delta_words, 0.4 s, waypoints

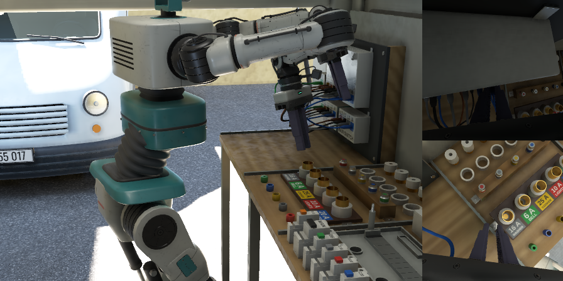R 263 455 1437, 21 96 -18, -67 1 -75, 18. L 410 341 1578, 29 92 -26, 14 -31 -94, 10. Base. Camera 540, 0 29 96, 100 1 0

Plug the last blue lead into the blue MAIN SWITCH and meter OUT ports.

R right 1 down 1 tipaway 0 L right 8 away 1 tipright 2 close 10 B500500500
